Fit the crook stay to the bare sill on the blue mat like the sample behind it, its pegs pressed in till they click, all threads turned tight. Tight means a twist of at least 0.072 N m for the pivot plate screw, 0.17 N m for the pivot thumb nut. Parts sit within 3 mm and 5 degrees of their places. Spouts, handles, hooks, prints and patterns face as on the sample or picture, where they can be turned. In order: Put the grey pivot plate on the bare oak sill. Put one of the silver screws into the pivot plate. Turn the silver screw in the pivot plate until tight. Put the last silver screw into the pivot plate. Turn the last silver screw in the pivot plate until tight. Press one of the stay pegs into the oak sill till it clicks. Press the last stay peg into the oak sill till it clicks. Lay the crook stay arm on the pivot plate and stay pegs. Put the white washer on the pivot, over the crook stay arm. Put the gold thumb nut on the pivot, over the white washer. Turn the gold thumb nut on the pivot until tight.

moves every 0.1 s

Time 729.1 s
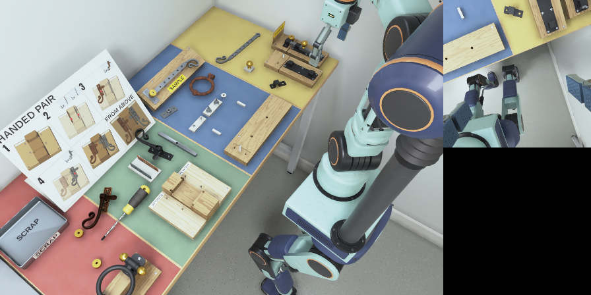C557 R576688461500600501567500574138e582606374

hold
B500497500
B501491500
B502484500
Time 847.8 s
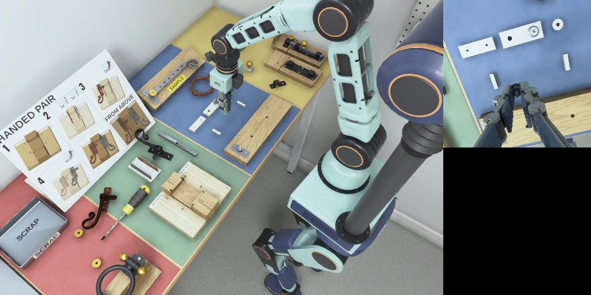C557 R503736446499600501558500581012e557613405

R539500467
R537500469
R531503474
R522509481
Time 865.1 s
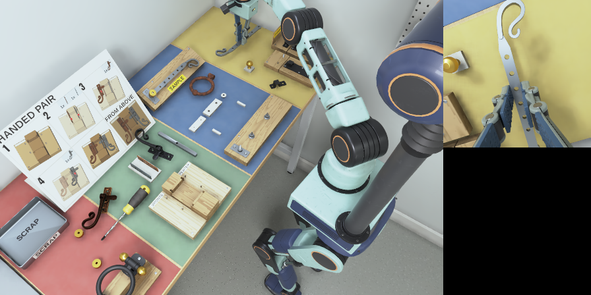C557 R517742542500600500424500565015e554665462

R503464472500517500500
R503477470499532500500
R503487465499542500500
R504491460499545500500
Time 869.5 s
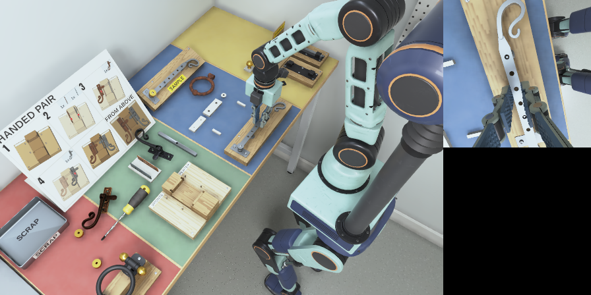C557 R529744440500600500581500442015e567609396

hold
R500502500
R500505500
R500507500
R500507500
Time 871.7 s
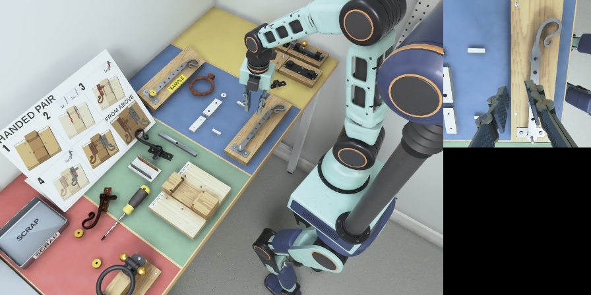C557 R522735449500600500596500473028e566609398

R472500535500460500500
R472500535500460500500
R473501534500460501500
R474501533500460501500
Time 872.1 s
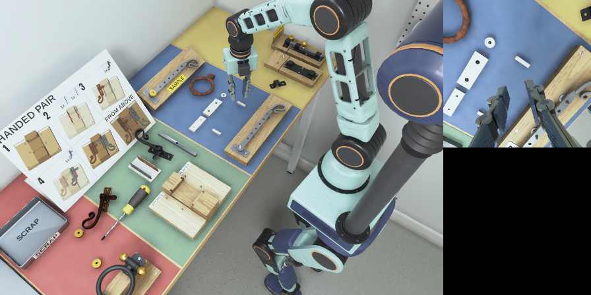C557 R510735464500600500595500532028e556615409

R476501532500460501500
R478503528501463501500
R483508522501469501500
R488515515501479501500
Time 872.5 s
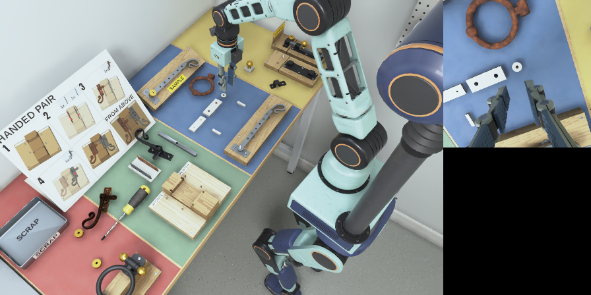C557 R501737476500600500565500576028e550621419

R491524511
R494525507500498500500
R497519503
R500511501
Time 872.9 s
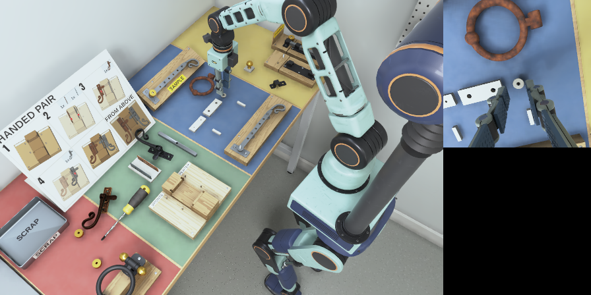C557 R498746480500600499558500582028e545627425

hold
hold
hold
R500503500
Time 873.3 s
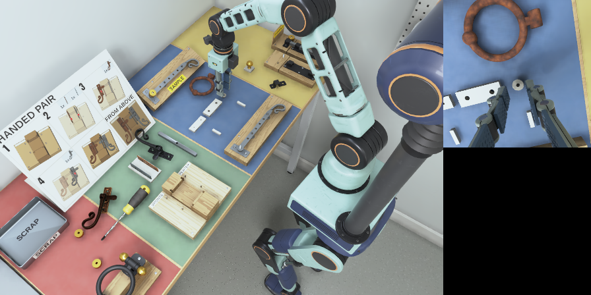C557 R498747480500600500558500581028e545627425

R500507501
R500511501
R500512501
R500510500
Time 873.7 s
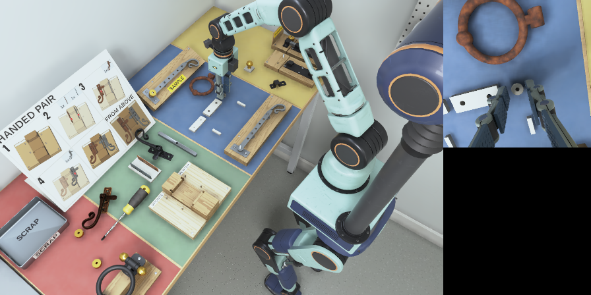C557 R498752480500600500558500581028e544629427

R500507500
R500504500
hold
hold
R500500500500500500483
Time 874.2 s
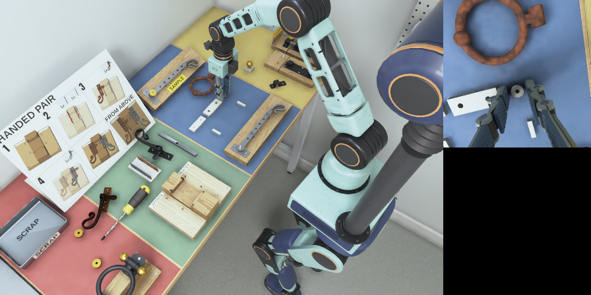C557 R498753480500600500558500581028e543629427

hold
hold
hold
hold
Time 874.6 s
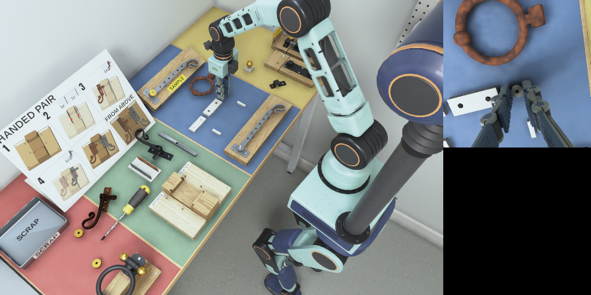C557 R498753480500600500558500581019e543629427

hold
R500499500
R500494500
R500487499
R501476497
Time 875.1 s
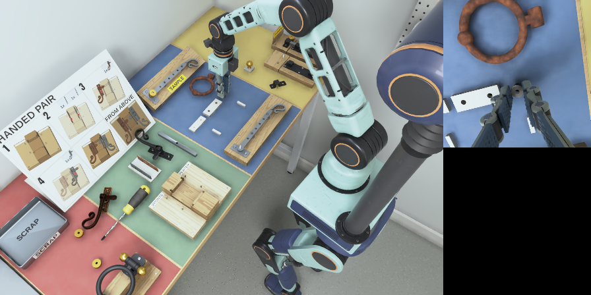C557 R498750480500600500558500581019e544628426

R502466492
R505463479
R508469465500500500500
R510480454
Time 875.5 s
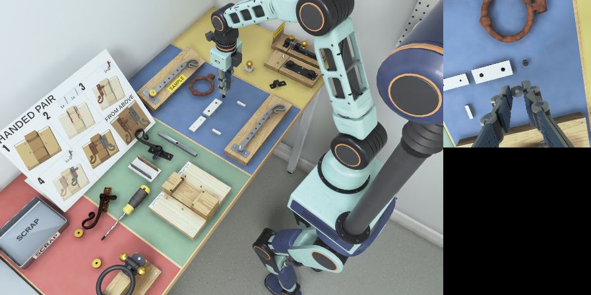C557 R501735469499600501558500581019e551619416

R511492448
R512498446
R512500446
R513500445
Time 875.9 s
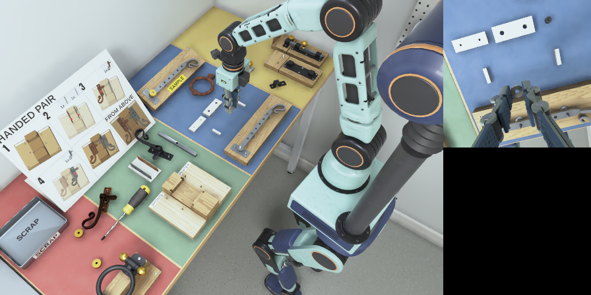C557 R506734445499600501558500581019e560612403

R513500445
R512500446
R511501450
R509505459
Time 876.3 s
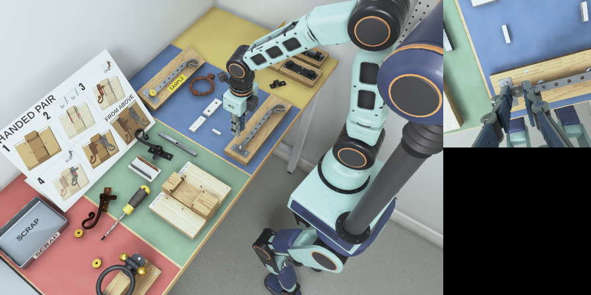C557 R511735423499600501558500581019e570608392

R506508471
R503511484
R501512494
R501509499
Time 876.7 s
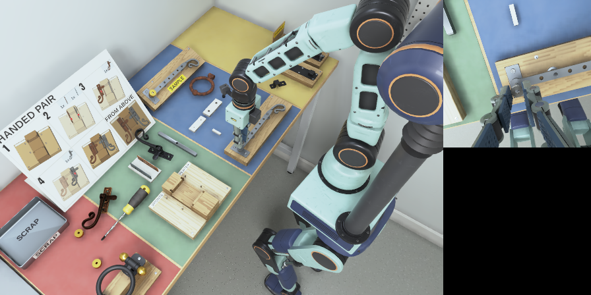C557 R512739417500600500558500581019e570608391

hold
hold
hold
R499502500
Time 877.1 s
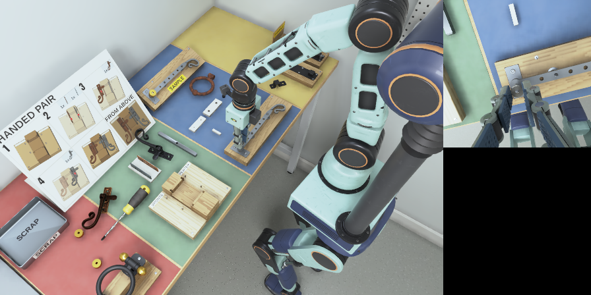C557 R512740417499600500558500581019e569608391

R498504499
R498505499
R498505500
R499504500
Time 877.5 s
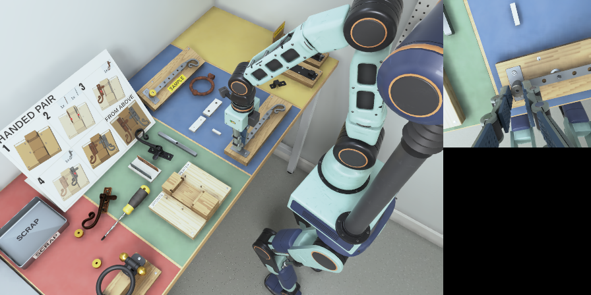C557 R511742416500600500558500581019e567608392

R500503500
hold
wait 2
R500501501
hold
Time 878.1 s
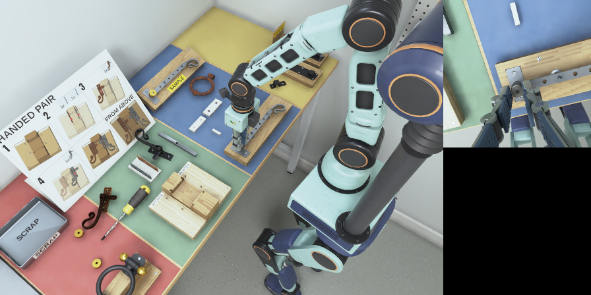C557 R511743417499600500558500581019e567608393

hold
R500502500
hold
R500503500
hold
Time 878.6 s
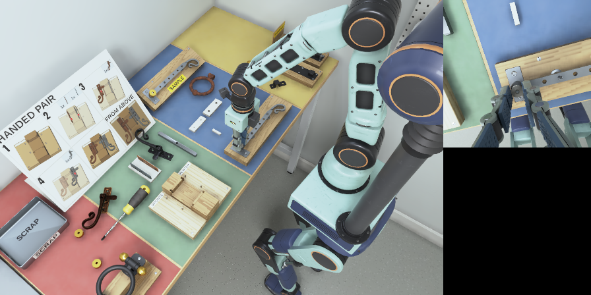C557 R511743416500600500558500581019e567608393

hold
R500499500
R500497500
hold
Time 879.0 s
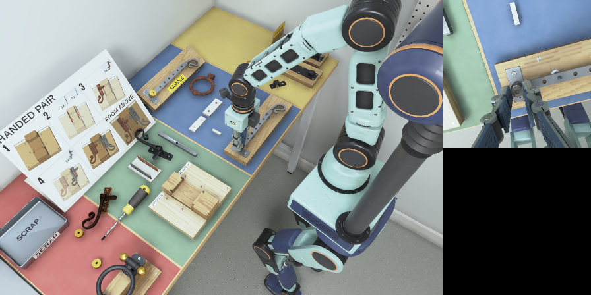C557 R511743416499600500558500581019e567608393

R499500499
R500501499
hold
R501501500
R501501501
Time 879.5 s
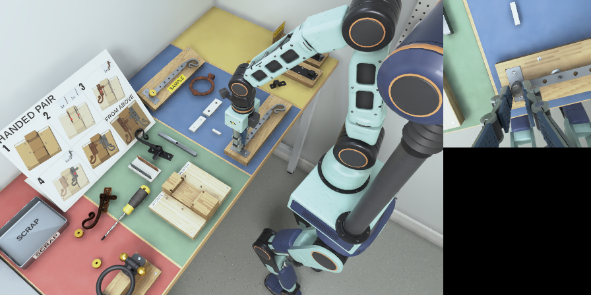C557 R511743416500600500558500581019e567608393

R500500501
R499500501
hold
R499500501
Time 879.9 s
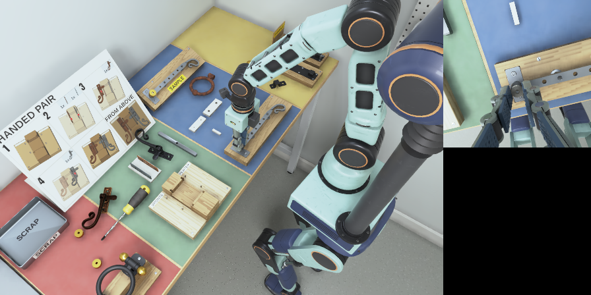C557 R511743417500600500558500581019e566608393

R498500500
hold
R499500500501500500500
hold
R499501500
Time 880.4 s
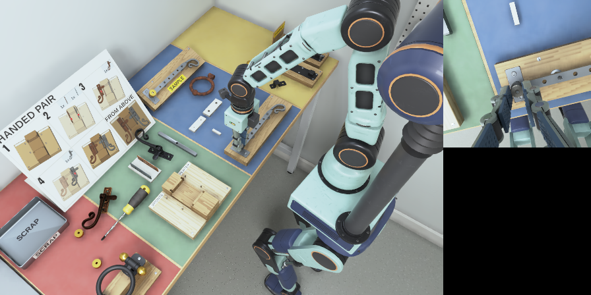C557 R511743416500600501558499581019e566608393

hold
R500501500
hold
hold
R500502500
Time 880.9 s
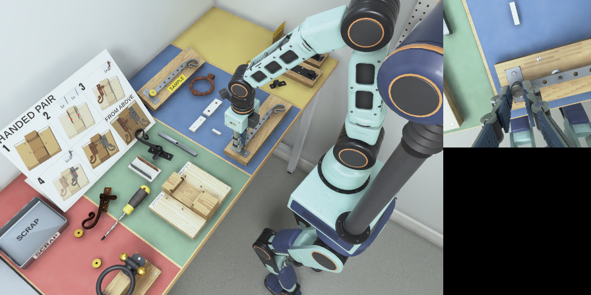C557 R511743416500600500558500581019e566608393

R500504500
R500506500
R500505500500500500510
R500503500
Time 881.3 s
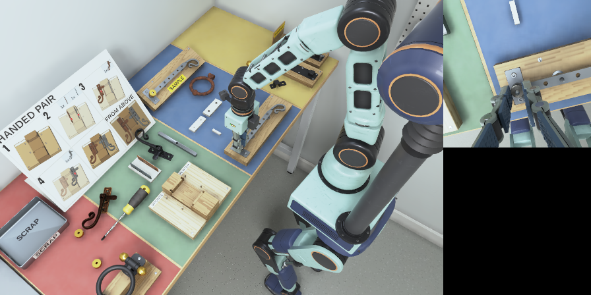C557 R511745416500600501558500581021e565609394

R500501500
hold
R500500500
R500496500
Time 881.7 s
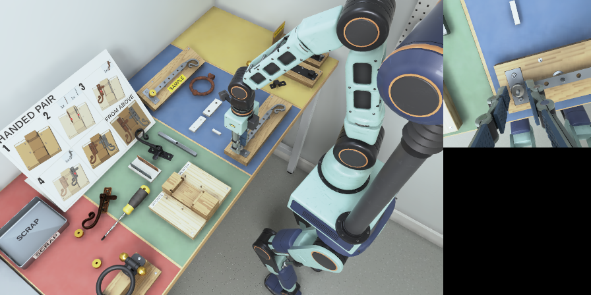C557 R511745416500600501558500581029e565609394

R500490500
R500481500
R500473500
R500469500
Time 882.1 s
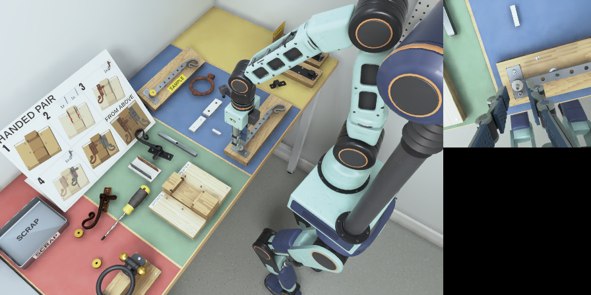C557 R511738416500600501558500581029e571607391

R500469500
R500477500
R499487500
R499495500
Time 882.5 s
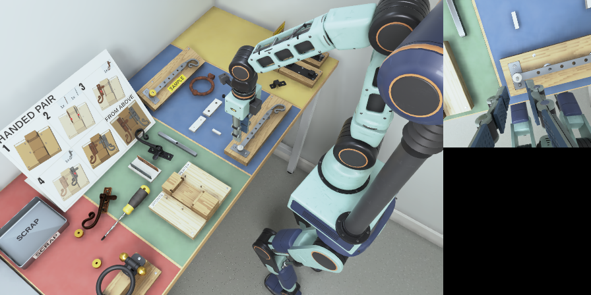C557 R511727416499600501558500581029e577606387

R500498500
hold
hold
hold
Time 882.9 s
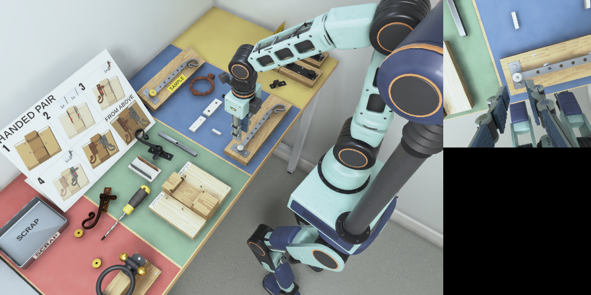C557 R511727416500600500558500581029e578606387

B500504500
B501510500
B502518500
B503524500
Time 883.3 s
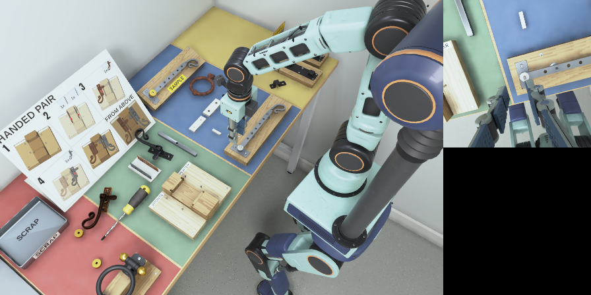C557 R507727413500600500558500581029e575606384

B504528500
B504532500
B504533500
B503533500
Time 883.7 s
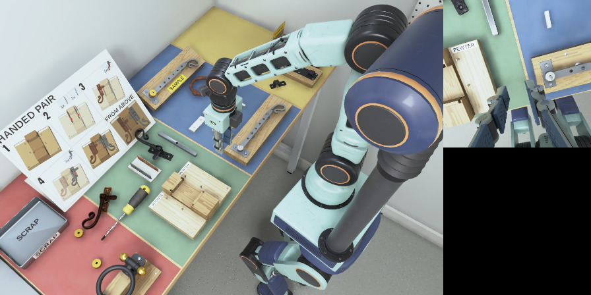C557 R497727404500600501558500581029e564606375

B503531500
B503527500
B503522500
B502516500
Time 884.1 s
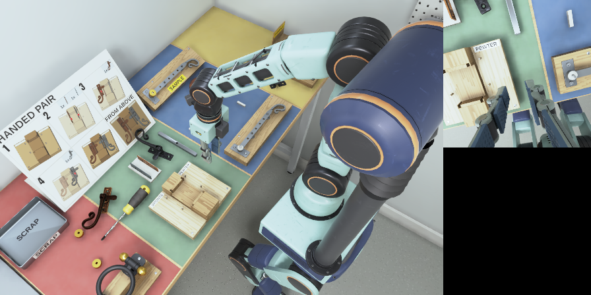C557 R488727396500600501558500581029e555606367

B501509500
hold
hold
hold
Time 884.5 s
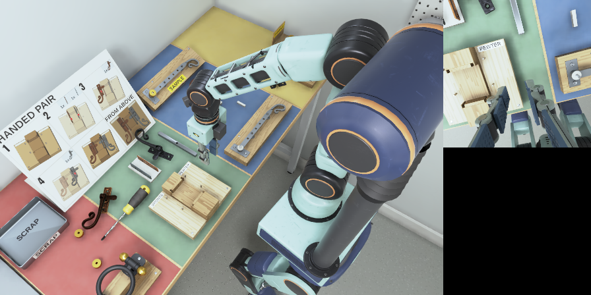C557 R488727395500600501558500581029e554606366

hold
hold
R500495500
R500489500
R498482498
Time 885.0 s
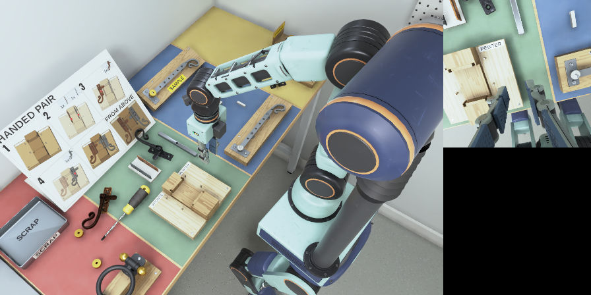C557 R488725395500600501558500581029e555606365

R494480494500500500505
R485486486
R475494478
R467499471
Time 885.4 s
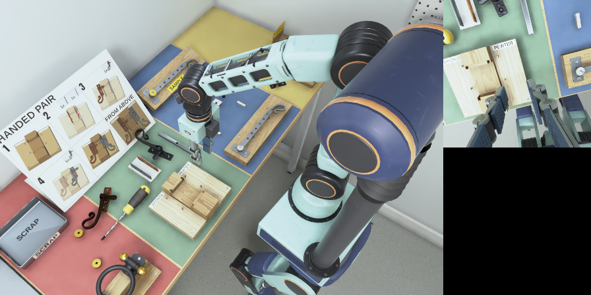C557 R481718390499600501558500581034e555606365

R463501466
R461501464
R460500464
R460500464
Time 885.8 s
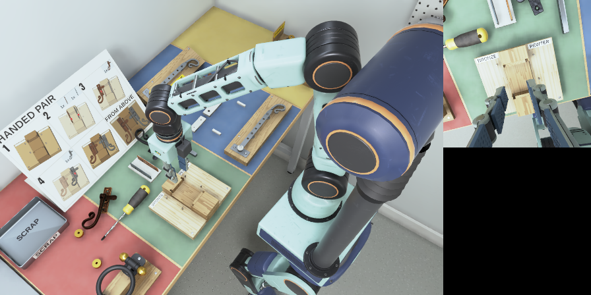C557 R465719375500600501558499581034e542608367

R460500463
R460500464
R461500464
R461500464
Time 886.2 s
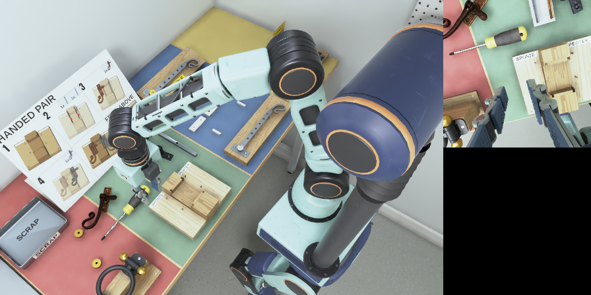C557 R447719359500600501558499581034e527613367

R461500464
R460500465
R460501464
R461504465
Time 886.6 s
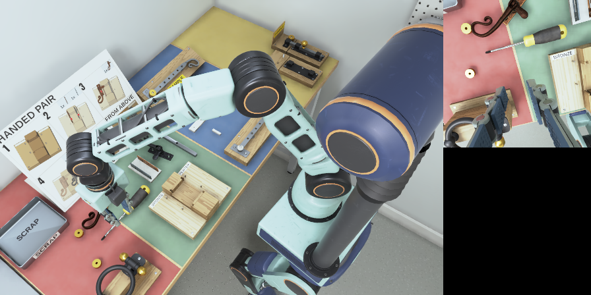C557 R430719343500600501558499581034e511622362

R462507465
R468512471
R474517477
R480522482
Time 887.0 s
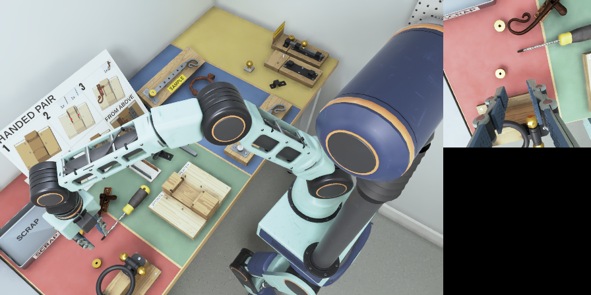C557 R416724330501600501558499581034e497634356

R483526485
R487530489
R491533492
R495533496
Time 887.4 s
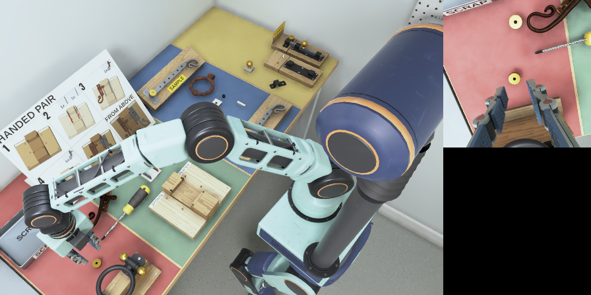C557 R410736325500600500558500581034e490643352

R497531498
R499524499
R500515499
R501507500
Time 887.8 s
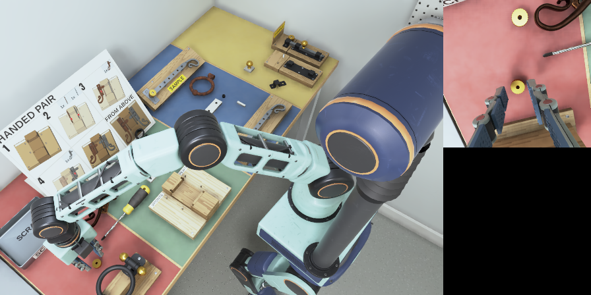C557 R409747324500600500558500581034e487647351

hold
hold
hold
R500504499500500499500
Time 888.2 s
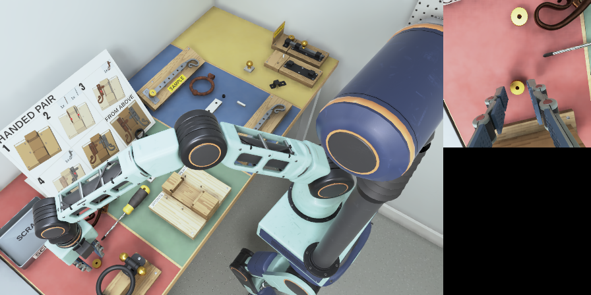C557 R409747324500600500558500581034e487647352

R501508498
R501511498
R501511500
R501511500
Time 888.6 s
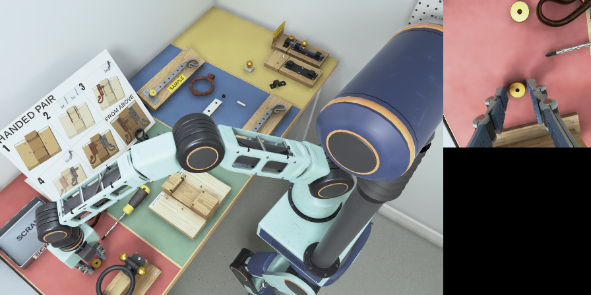C557 R409752324501600500558499581034e486649351

R500509500
R500505500
hold
hold
hold
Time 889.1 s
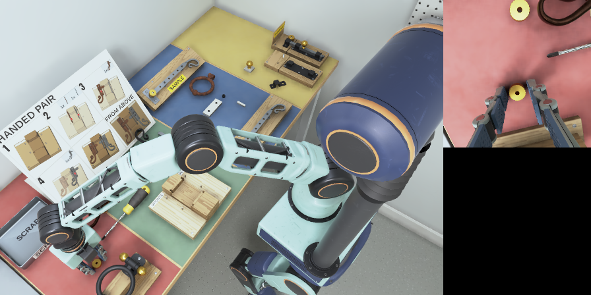C557 R410754324501600500558499581034e485650351

R500500500499500500466
hold
R500500500500500500500
hold
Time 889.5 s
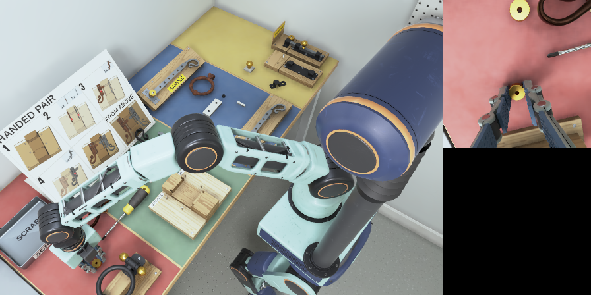C557 R410754324500600500558500581022e485649351

hold
hold
R500497500
R500491500
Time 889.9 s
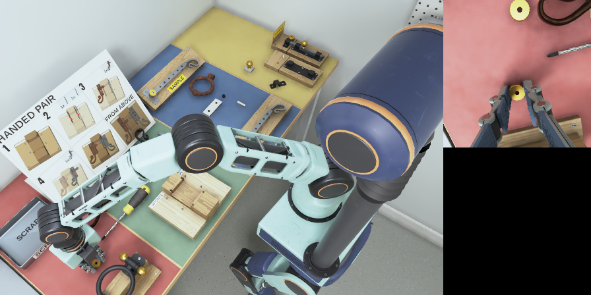C557 R410753324501600500558500581022e486649351

R501481501
R502469502
R506459506
R513454512
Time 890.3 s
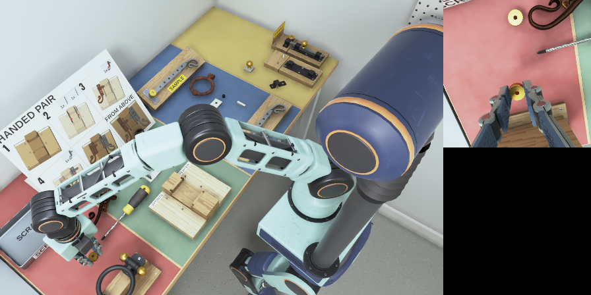C557 R411739326500600500558500581022e489643352

R523457521
R531467529
R536479533
R540489536
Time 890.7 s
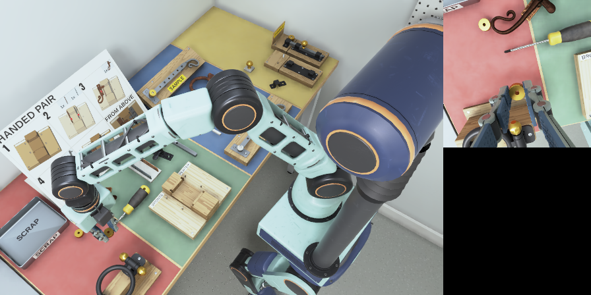C557 R425726338500600499558501581022e503628359

R542496537
R542499538
R541500538
R541500538
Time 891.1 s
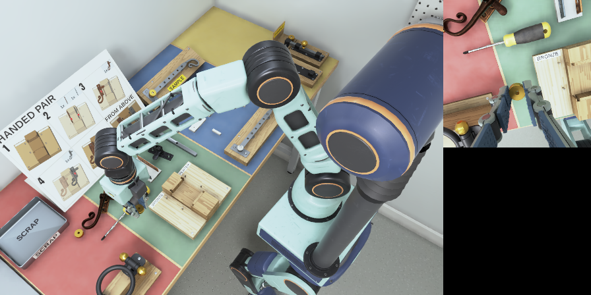C557 R443726355500600499558501581022e519617365

R541500538
R541499537
R541500537
R541500538
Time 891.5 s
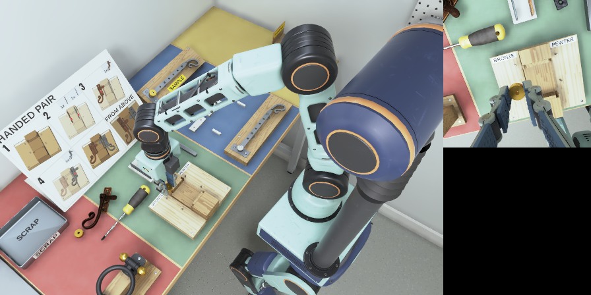C557 R461726371500600500558500581022e535610368

R541500538
R541499537
R541500537
R541500537
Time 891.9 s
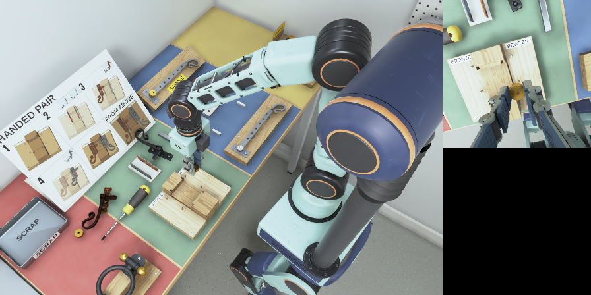C557 R479726387500600500558500581022e548607367

R541500538
R541500538
R541500538
R540500537500500499500
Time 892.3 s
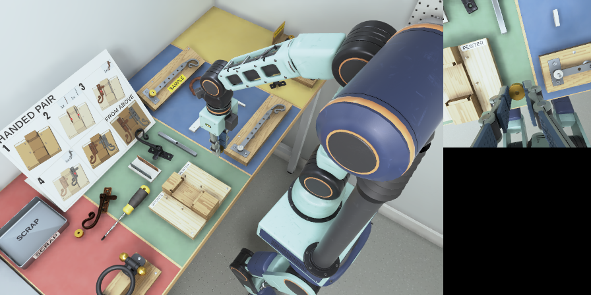C557 R497726403500600499558501581022e558606365

R537502534
R532507529
R523515522
R515524515
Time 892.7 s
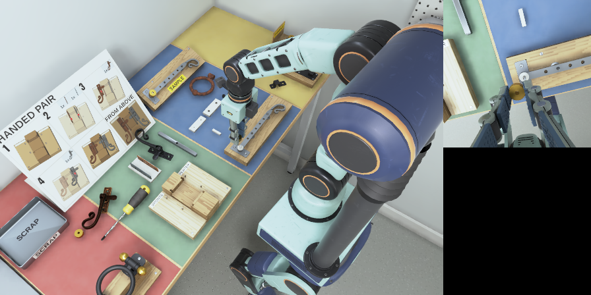C557 R510731415500600499558501581022e559606366

R508526508
R503520504
R501512501
hold
